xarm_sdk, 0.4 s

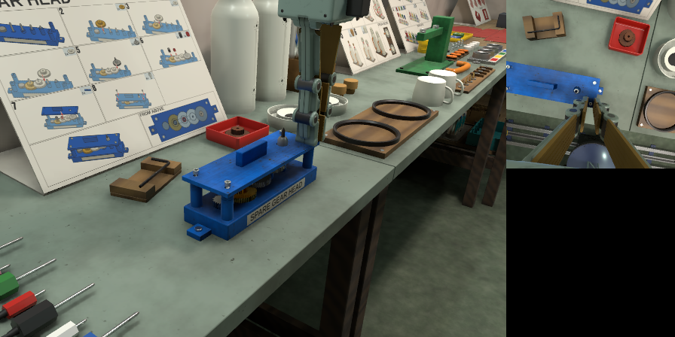R 790 180 91, 0 0 -100, 7 -100 0, 14. Base. Camera 464 774 331, 53 -73 -42, -80 -60 4
arm.set_servo_cartesian([789.9, 180.3, 91.4, 180.0, 0.1, 4.0])
arm.set_gripper_position(69)
base.move(0.0, 0.0, 0.0)

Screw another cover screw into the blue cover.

arm.set_servo_cartesian([790.0, 180.2, 91.5, 180.0, 0.1, 42.0])
